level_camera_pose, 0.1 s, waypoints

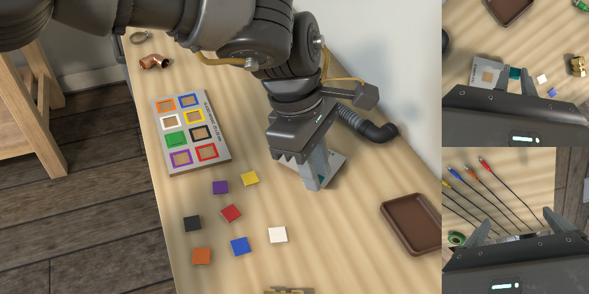R 171 411 -144, 0 100 0, 28 0 -96, 110. L 120 463 354, 28 94 -20, -58 0 -82, 24. Camera 526, -4 74 67, 100 5 0
R543603214500600500528500404110 L530616338528594480442500418024

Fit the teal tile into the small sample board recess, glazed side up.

L532619355528594479440500420015
